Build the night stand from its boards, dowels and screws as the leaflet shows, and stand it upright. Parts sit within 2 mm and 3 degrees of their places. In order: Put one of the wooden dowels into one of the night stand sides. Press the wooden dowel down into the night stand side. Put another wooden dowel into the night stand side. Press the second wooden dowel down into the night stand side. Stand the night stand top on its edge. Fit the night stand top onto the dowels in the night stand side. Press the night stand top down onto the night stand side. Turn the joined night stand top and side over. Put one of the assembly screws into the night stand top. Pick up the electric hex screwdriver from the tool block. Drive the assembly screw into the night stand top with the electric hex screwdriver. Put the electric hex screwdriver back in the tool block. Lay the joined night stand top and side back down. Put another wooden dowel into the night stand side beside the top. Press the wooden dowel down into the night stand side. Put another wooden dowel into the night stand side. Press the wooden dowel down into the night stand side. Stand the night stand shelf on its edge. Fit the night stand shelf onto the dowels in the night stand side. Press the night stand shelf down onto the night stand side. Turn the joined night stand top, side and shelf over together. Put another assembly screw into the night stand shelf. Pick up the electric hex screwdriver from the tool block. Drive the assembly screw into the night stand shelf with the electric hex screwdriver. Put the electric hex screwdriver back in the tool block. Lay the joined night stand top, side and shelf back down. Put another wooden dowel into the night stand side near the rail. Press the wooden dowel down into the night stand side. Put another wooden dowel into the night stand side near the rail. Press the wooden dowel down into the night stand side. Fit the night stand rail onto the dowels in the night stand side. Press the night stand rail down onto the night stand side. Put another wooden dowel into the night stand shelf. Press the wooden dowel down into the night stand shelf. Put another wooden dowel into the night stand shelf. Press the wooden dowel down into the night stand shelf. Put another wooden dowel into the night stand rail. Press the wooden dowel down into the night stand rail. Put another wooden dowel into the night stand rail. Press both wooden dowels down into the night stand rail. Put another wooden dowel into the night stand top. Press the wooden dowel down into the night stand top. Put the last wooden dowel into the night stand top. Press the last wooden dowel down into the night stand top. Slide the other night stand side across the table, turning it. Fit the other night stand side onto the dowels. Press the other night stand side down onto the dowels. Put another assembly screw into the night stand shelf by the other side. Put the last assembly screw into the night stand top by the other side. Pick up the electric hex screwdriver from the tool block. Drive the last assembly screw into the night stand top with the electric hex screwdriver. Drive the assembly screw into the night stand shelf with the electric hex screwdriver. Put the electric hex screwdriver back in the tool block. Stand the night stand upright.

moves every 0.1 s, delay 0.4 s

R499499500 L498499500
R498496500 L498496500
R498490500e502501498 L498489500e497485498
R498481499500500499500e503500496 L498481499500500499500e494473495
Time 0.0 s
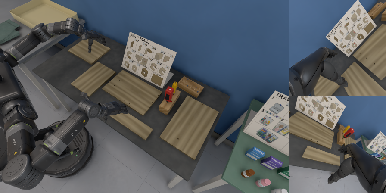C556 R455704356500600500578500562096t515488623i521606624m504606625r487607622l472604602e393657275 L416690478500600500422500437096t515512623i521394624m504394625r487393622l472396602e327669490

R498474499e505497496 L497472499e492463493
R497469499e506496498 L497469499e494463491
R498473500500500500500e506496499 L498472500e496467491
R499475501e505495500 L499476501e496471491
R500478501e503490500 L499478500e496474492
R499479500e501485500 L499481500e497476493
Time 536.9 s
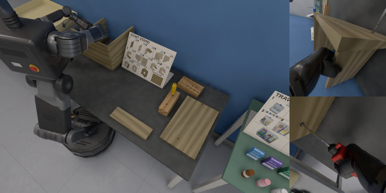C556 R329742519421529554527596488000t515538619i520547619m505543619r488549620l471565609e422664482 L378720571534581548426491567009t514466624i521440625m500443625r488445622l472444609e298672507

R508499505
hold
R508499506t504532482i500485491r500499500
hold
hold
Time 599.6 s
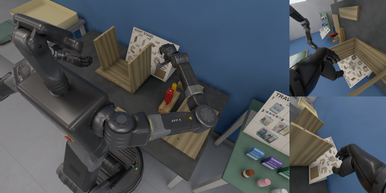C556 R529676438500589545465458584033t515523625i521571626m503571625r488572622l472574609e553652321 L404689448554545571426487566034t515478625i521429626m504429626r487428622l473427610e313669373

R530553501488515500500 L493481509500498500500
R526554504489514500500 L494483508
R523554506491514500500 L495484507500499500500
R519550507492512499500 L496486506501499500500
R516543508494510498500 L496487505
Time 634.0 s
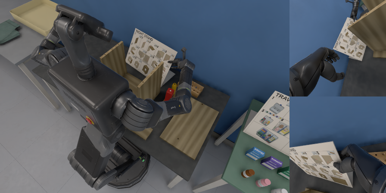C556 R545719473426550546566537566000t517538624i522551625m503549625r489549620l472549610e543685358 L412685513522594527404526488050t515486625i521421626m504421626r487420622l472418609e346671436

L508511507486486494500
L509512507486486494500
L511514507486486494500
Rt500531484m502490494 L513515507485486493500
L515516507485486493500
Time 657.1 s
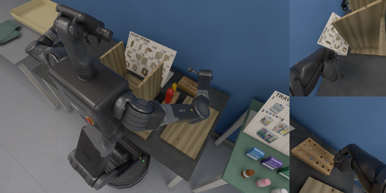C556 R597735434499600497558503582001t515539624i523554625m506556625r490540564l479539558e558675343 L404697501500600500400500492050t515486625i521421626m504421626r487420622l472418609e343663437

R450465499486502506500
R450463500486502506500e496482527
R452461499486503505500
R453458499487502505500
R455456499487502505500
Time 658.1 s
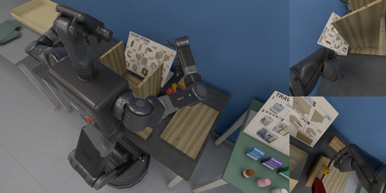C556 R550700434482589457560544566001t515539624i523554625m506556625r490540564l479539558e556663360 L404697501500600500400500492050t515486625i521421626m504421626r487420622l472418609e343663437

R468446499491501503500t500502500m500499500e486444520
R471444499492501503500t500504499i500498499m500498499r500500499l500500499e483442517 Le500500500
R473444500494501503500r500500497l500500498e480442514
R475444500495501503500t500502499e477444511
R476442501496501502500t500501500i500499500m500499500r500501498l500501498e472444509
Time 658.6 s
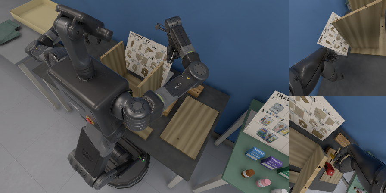C556 R533677433475579444559558556001t515539624i523554625m506556625r490540564l479539558e553642371 L404697501500600500400500492050t515486625i521421626m504421626r487420622l472418609e343663437

R476442502l500501499e469446505
R475445502501500500500t500502500e469454504
R468456502507499498500t500502500r500500501e477466501
R462473501512498496500t500501500l500500501e487477497
R461504498515497495500
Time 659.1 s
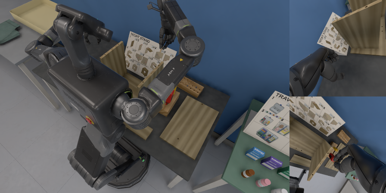C556 R520650434472572437557565549000t515539624i524554625m506555625r490541562l479540556e544614377 L404697501500600500400500492050t515486625i521421626m504421626r487420622l472418609e343663437

R464530495515497495500r500500501
R468548492514497496500l501499501
R471552491512498496500
R473554491511498497500r500500501e505513503
R474554491510498497500i499500500e501513506
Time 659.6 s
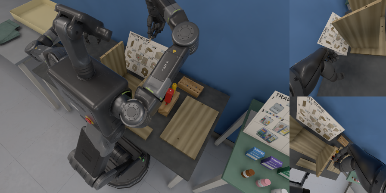C556 R504639435478583448559553560000t515539624i524554625m506555625r490541562l478540556e535599376 L403697501500600500400500492050t515486625i521421626m504421626r487420622l472418609e343663437

R475554490510498497500l500500501
R475555489509499497500
R476555489509499497500
R476554489508499498500
R476554489508498498500m501500500e488531519
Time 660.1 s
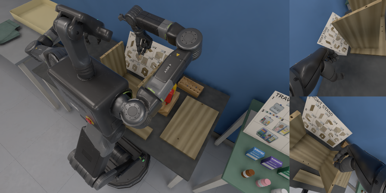C556 R490665433486592464560537571000t515539624i523554625m506555625r490541564l479539557e540605376 L404697501500600500400500492050t515486625i521421626m504421626r487420622l472418609e343663437

R476555489508498498500e489549520
R477555489508498497500e490565518
R477555489507499497500t500500499e488573514
R477555488507499498500e484575508
R477555488507499498500e481577501
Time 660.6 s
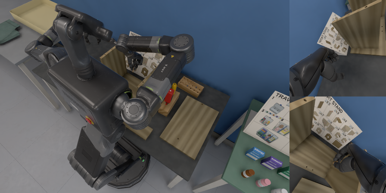C556 R478692428491597477559524577000t515539624i523554625m506555625r490541564l479539558e537616383 L404697501500600500400500492050t515486625i521421626m504421626r487420622l472418609e343663437

R477556488507499498500t500501500i501500500m499499499e479578494
R477553489507499498500e476574488
R480547490507499498500t500502500i500499500e477564484
R483541491506499498500e479554481
R486538491504499498500l500500499e480548479
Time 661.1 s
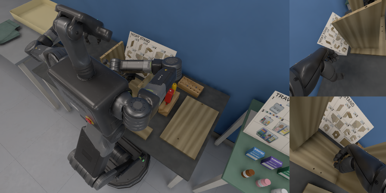C556 R467719424495599488558512580001t515539624i523554625m507555625r490541564l479539558e531650389 L404697501500600500400500492050t515486625i521421626m504421626r487420622l472418609e343663437

R502501500499500500500
hold
hold
Rt500501500
hold
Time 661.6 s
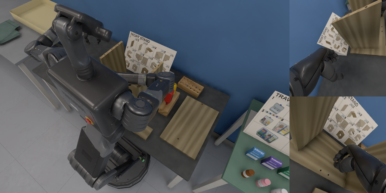C556 R461729424497600498558504582001t515539624i524554626m506555625r490541564l479539558e524670385 L404697501500600500400500492050t515486625i521421626m504421626r487420622l472418609e343663437

R500500500500500500500
hold
hold
R500500500e499497502
Re499492504
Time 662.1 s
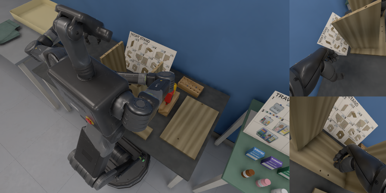C556 R461729424497600497558504582001t515539624i524554626m506555625r490541564l479539557e524670385 L404697501500600500400500492050t515486625i521421626m504421626r487420622l472418609e343663437

Re499489506
R501499499 L501498499
R502499498
hold
hold
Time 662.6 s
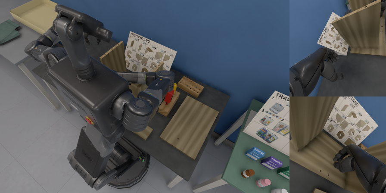C556 R461729424497600497558504582001t515539624i524554626m506555625r490541564l479539557e524669386 L403697501500600500400500492050t515486625i521421626m504421626r487420622l472418609e343663437

hold
hold
hold
Rl500500501
hold
hold
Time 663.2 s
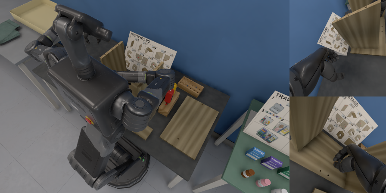C556 R461729424497600497558504582001t515539624i524554626m506555625r490541564l479539557e524667386 L404697501500600500400500492050t515486625i521421626m504421626r487420622l472418609e343663437

R501492499e499504498
R501485499e500508496
R501480499e500511495
R501481499e499512495
R500487499e498508497
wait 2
R501500500
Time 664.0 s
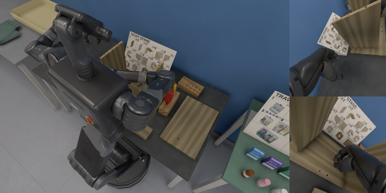C556 R461725424497600497558504581001t515539624i524554626m506555625r490541564l478539558e525670385 L404697501500600500400500492050t515486625i521421626m504421626r487420622l472418609e343663437

hold
hold
B499500500
Rr500499501 B493500500
B483499500
B470498500
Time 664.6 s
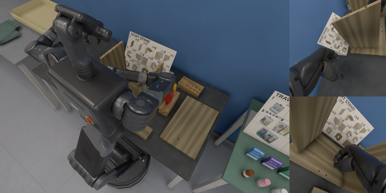C556 R461722424497600497558504581001t515539624i524554626m506555625r490541564l478539558e525672384 L403697501500600500400500492050t515486625i521421626m504421626r487420622l472418609e343663437

B458497499
B450497499
B444497499
B442497500
B442497499
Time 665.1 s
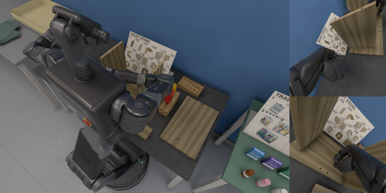C556 R458722420497600496558505581001t515539624i524554626m506555625r490540565l478539558e521672379 L400698497500600500400500492050t515486625i521421626m504421626r487420622l472418609e339663431

B448497499
B454497499
B463497500
B475498500
B487499500
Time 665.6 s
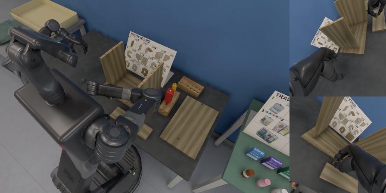C556 R440721395497600497558504581001t515539624i524554626m506555625r490540565l478539558e504672355 L383697472500600500400500492050t515486625i521421626m504421626r487420622l472418609e322663409

hold
hold
hold
hold
hold
